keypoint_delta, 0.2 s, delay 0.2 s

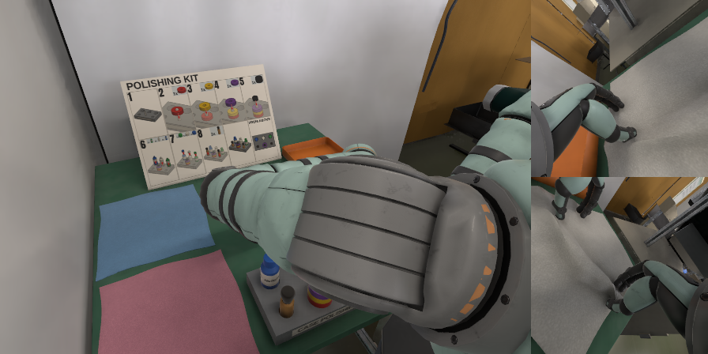R 335 520 426, 0 100 1, 71 -1 70, 25, tips 13 24 104, 18 62 106, 4 60 105. L 273 519 584, 2 100 0, -72 1 -70, 42, tips 13 -13 104, 17 -66 106, 4 -69 106. Base. Camera 532, 0 58 82, 100 0 0

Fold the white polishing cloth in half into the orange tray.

R499504499517499515481500481t502516495i499482496m500493498 L499492500482500483514501514t500512500i500488500m500493500 B500500500
